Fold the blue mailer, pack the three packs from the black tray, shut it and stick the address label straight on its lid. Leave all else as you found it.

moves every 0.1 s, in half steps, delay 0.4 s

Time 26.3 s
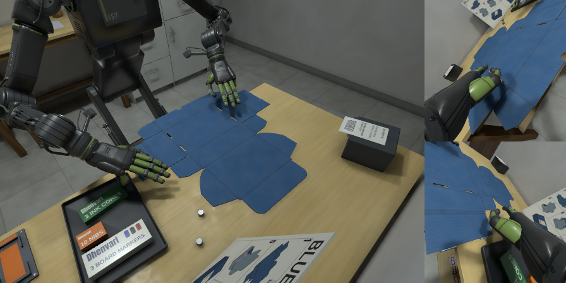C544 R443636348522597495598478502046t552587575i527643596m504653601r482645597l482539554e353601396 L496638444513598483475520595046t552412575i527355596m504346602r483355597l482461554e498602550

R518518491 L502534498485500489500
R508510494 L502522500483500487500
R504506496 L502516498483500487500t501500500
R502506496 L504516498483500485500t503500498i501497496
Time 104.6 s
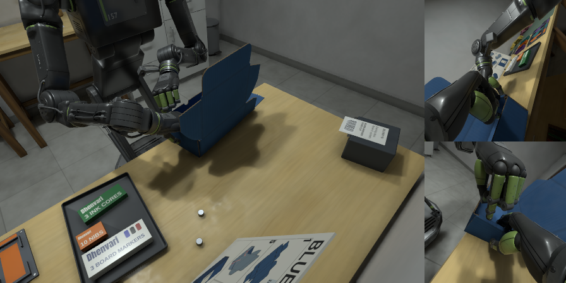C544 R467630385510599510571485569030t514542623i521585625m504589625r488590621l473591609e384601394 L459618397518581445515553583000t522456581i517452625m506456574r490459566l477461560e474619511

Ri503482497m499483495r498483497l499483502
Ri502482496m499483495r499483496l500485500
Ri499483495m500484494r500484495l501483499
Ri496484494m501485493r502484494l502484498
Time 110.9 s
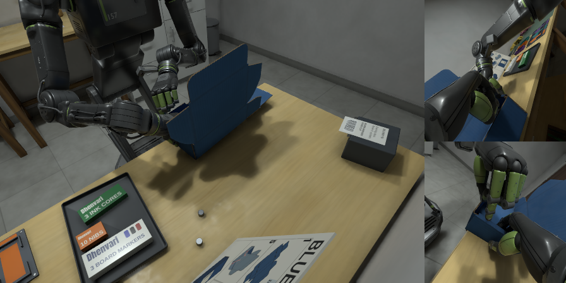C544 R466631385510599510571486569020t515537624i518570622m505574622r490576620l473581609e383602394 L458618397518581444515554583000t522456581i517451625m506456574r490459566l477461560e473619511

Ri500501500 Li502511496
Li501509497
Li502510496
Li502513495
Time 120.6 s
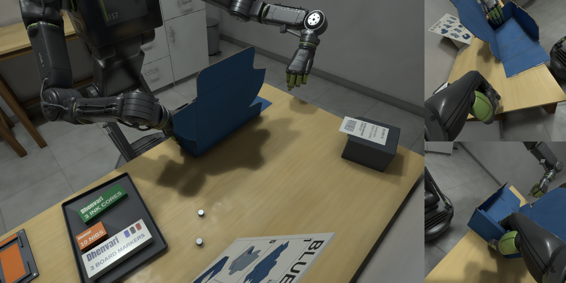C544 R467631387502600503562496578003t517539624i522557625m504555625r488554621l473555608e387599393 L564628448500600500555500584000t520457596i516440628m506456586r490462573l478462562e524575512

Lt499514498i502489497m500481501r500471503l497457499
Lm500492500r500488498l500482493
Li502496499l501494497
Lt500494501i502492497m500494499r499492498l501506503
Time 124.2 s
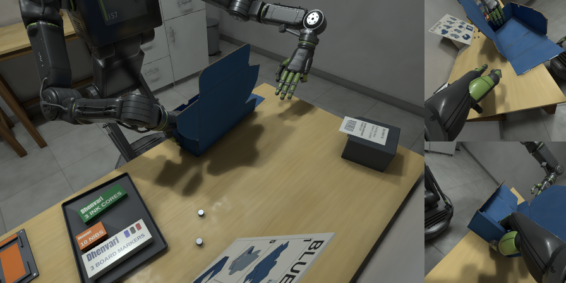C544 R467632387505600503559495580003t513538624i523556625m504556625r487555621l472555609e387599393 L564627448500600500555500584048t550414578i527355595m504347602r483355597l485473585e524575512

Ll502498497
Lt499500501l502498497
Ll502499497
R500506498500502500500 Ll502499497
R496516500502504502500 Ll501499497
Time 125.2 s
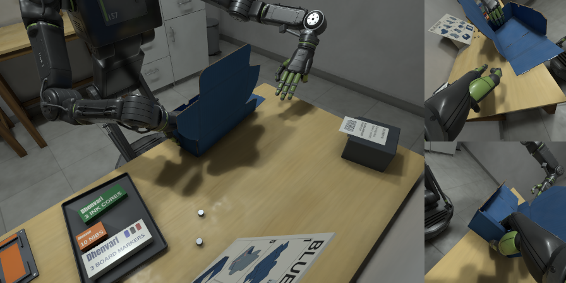C544 R467632387505600503560494580003t514538624i521556625m504556624r487555622l472555609e386600393 L564628447500600500555500584047t551413576i527355595m504347602r483355597l487472574e524575512

R496498502500504500500 Ll500498497
Ll500498497
Ll500498496
Ll500498496
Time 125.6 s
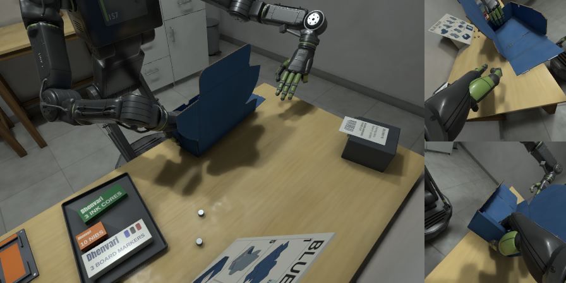C544 R467632387506600503562494578003t514538624i521557625m504556625r487555622l472555609e385600393 L564628447500600500555500584047t551413576i527355595m504347602r483355597l487471570e524575512

Ll500498496
Rt505534483i499481491m501491496 Ll499498497
Rt502514495i500493497m500496498r500498499 Ll499498497
R498498500t500499500i500501500m500501500r500501500l500501500 Ll499498497
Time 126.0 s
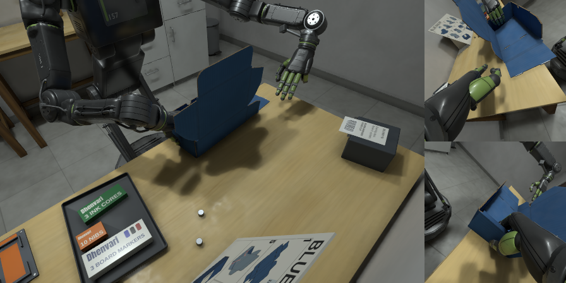C544 R467632387505600503563494577003t514538624i521557626m504556625r487555622l472554609e385600393 L564628447500600500555500584047t551413576i527355595m504347602r483355597l486468564e524575513

R498496500t500497500i499503500m500503500r500503500l500503500 Ll499498497
Rt500496500i499505500m500505500r500505500l500504500 Ll499498497
R498496500t501487500i499513500m500514500r501510499l500515500 Ll499498497
Rt501487499i500511499m500511500r501509500 Ll499498497
Rt501492500i500506500m500507501r500510500 Ll498498497
Rm500501500l500505500 Ll498498498
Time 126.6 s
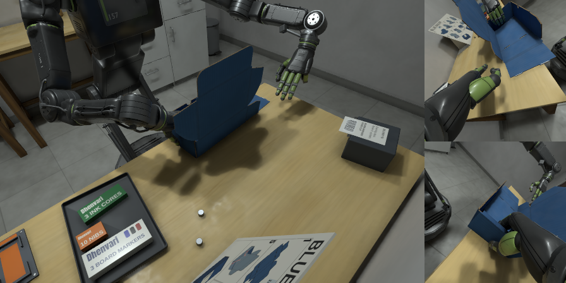C544 R467632387505600503563494577010t514535624i521560626m504559625r487557622l472557609e385600393 L564628447500600500555500584047t551413576i527355595m504347602r483355597l485464559e524575513

Rr500503500
Rt500501500
R496494500
R496466500500508508500
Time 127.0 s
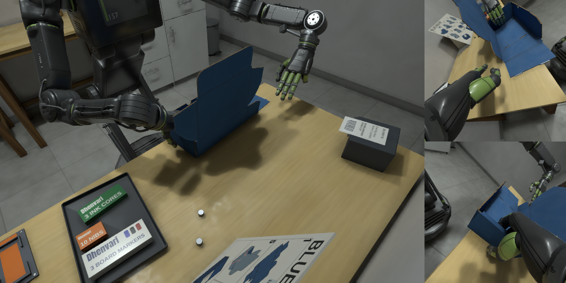C544 R467632387505600503563494577031t515524624i521570625m504569625r487568622l472570609e385600393 L564628447500600500555500584047t551413576i527355595m504347602r483355597l483462555e524575513

R496432498499518514500
R498416494499514512500
R500418492500506506500
R495444486
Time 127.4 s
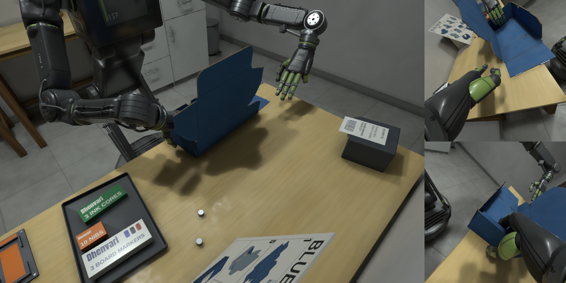C544 R466629387503600503565496576030t515525624i521569626m504569625r488569622l472572609e385599393 L564628447500600500555500584047t551413576i527355595m504347602r483355597l482461555e524575513

R483478481
R483502485
R490512494
R496510500
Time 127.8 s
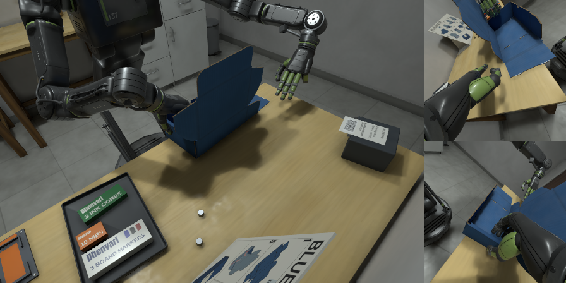C544 R466614386498600502570500571030t515525624i521569626m504569625r488569622l472572609e388594388 L564628447500600500555500584047t551413576i527355595m504347602r483355597l482461555e524575513

hold
hold
hold
R498504500
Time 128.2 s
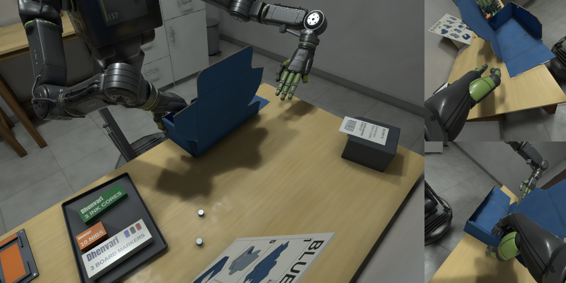C544 R464615383498600503570500571030t515525624i521569626m504569625r488569622l472572609e387594388 L564628447500600500555500584047t551413576i527355595m504347602r483355597l482461555e524575513

R500512500
R500520502
R498522502m500501501
R496528500
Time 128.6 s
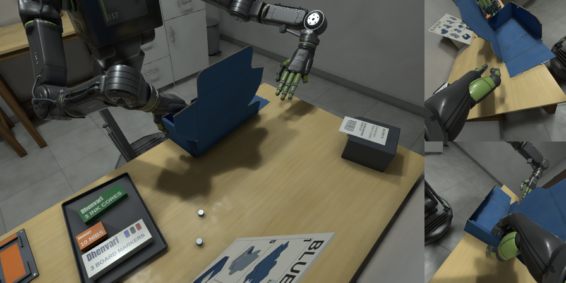C544 R464615383498600502570500571030t515525624i521569626m504569625r488569622l472572609e387594388 L564628447500600500555500584047t551413576i527355595m504347602r483355597l482461555e524575513

R494532498
R494534496m500505503
Ri501503501m499506505
Ri501503501m499507506
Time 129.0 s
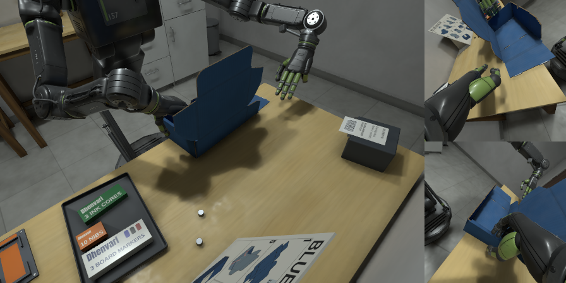C544 R465617384500600503570498571027t515525624i521567625m504566623r488569622l472572609e386595389 L564627448500600500555500584047t551413576i527355595m504347602r483355597l482461555e524575512

R492528498i500501500m499509507
R492528498i499500500m499512508
R494528498i500499500m499516509
R494526498500502506500m499519510
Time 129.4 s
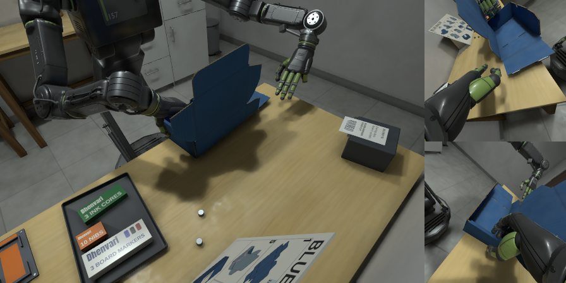C544 R465618384500600503570498572025t515525624i521569626m504560619r488569622l472572609e386595389 L564628448500600500555500584047t551413576i527355595m504347602r483355597l482461555e524575512

Rm499522511
Rm499524511
Rm499525511
Rm498526510
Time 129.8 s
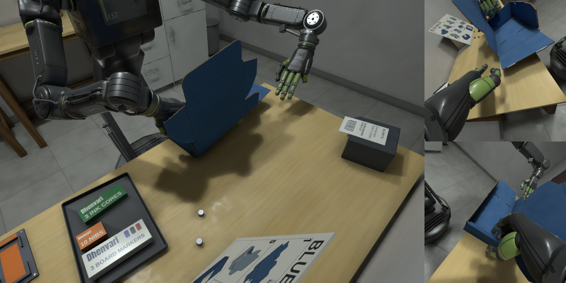C544 R465618383500600502570498571024t515525624i521569626m504558618r488569622l472572609e386595389 L564627448500600500555500584047t551413576i527355595m504347602r483355597l482461555e524575512

Rm498525510
Rm498523509
hold
Ri499498499
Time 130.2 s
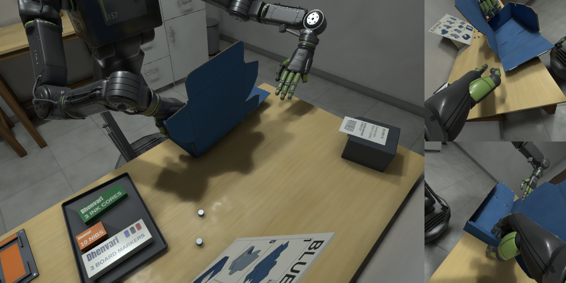C544 R465618384500600502570498571026t515525624i521569626m504563620r488569622l472572609e386595389 L564627448500600500555500584047t551413576i527355595m504347602r483355597l482461555e524575512

R494530498t500496500i499501499m499523508r500504500l500503500
R494524498500500506500i499501499m499523508
R494516500t500497500i500501499m499524508r500503500l500503500
R496510502500500504500
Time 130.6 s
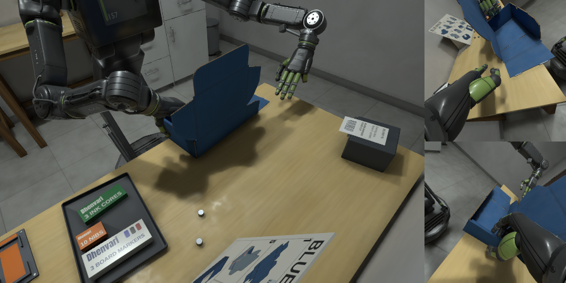C544 R465618384501600503570498571029t515525624i521571626m504567621r488569622l472572609e386595389 L564627448500600500555500584047t551413576i527355595m504347602r483355597l482461555e524575512

R500504504m499524507
R502496506498500502500
R504480508i500500501m500494499
R515474523500502500500m501483497
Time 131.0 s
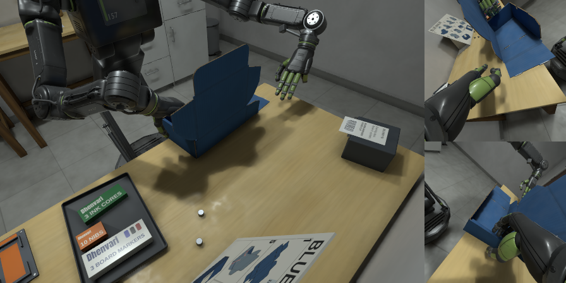C544 R464617383501600503570498571038t515521624i521572625m504577626r488573622l472575609e386595389 L564628447500600500555500584047t551413576i527355595m504347602r483355597l482461555e524575512

R532478542500504502500m501483496
R549486559500504502500
R557498567500506504500
R549528559m500499500
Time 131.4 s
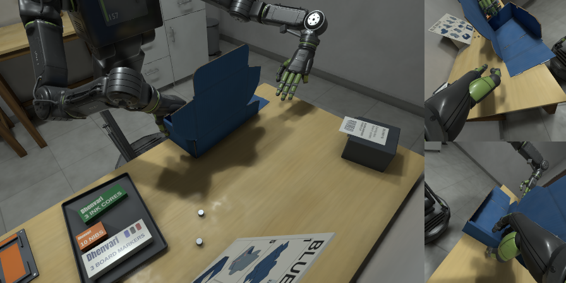C544 R467615387500600502571498570039t515521624i521573626m504578627r488573622l472575609e387595389 L564628447500600500555500584047t551413576i527355595m504347602r483355597l482461555e524575513

R534556540500504500500
R517572517502502500500
R504572502
R498558498
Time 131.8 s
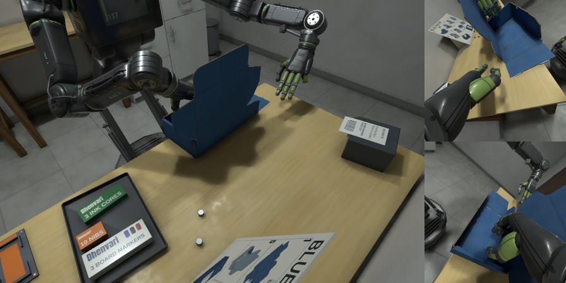C544 R478616398498600502573500568037t515521624i521572626m504573625r488573622l472575609e396596393 L564628447500600500555500584047t551413576i527355595m504347602r483355597l482461555e524575513

R498540500
R498518502
hold
hold
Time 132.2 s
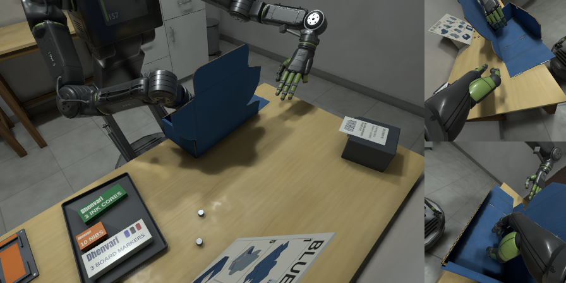C544 R480631400497600503574500568036t515521624i521572626m504573625r488573622l472575609e396600397 L564628447500600500555500584047t551413576i527355595m504347602r483355597l482461555e524575513

hold
hold
hold
R498502498
R500510498
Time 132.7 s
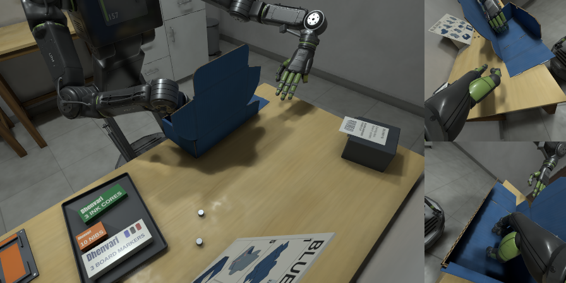C544 R480633400498600503574500568036t515521624i521572626m504573625r488573622l472575609e395601398 L564628447500600500555500584047t551413576i527355595m504347602r483355597l482461555e524575513

R502516498
R502518500498498500500
R502522498
R502524496500498500500
R502524496i500502500
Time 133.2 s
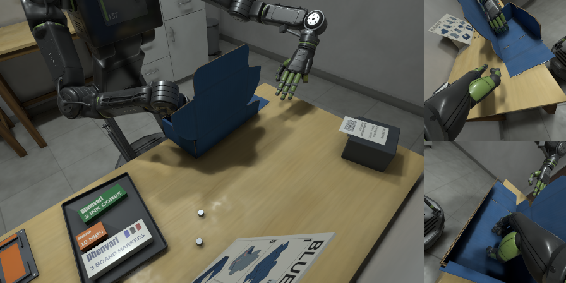C544 R481635400498600503573500568036t516520624i521572625m504572625r488573622l472575609e396601398 L564627447500600500555500584047t551413576i527355595m504347602r483355597l482461555e524575513

Rt497503500i500503500m499502501
Rt497503500i500501500
Rt497508499i500498500m500500501
Rt498514498i499495499m500498500
